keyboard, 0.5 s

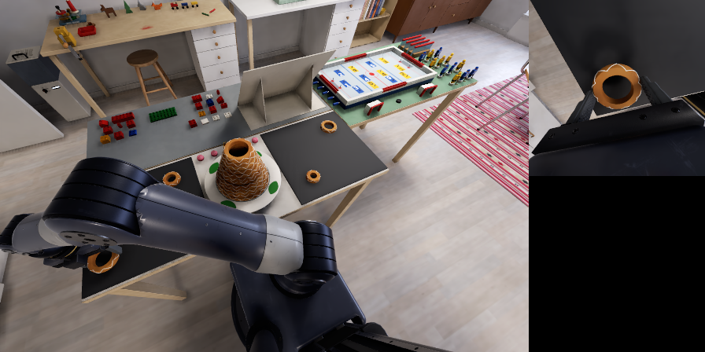R -487 644 128, 0 100 0, 92 0 40, 84. Base. Camera 694, 0 84 54, 100 0 0

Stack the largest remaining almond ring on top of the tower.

> r19 x3
